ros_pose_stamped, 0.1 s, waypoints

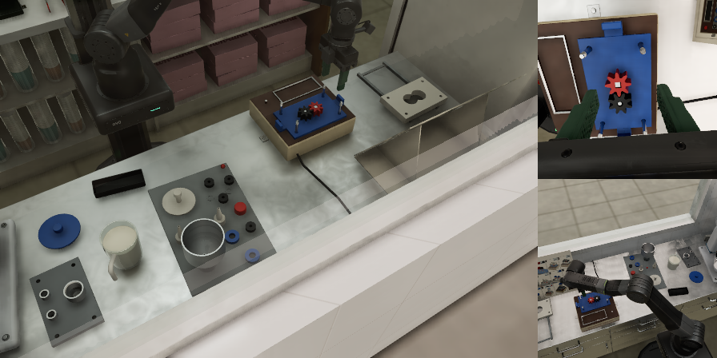R 505 489 209, 0 0 -100, 100 3 0, 61. Base. Camera 1290 -220 1099, -51 33 -80, 51 86 3
pose: {position: {x: 0.5050, y: 0.4891, z: 0.2093}, orientation: {x: -0.698, y: -0.716, z: 0.001, w: 0.000}}
gripper: {position: 0.0606}
base: {forward: 0.0000, left: 0.0000, turn_left: 0.000}

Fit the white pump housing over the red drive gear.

pose: {position: {x: 0.5049, y: 0.4918, z: 0.2078}, orientation: {x: -0.698, y: -0.716, z: 0.002, w: -0.001}}
base: {forward: 0.0000, left: 0.0605, turn_left: 0.004}
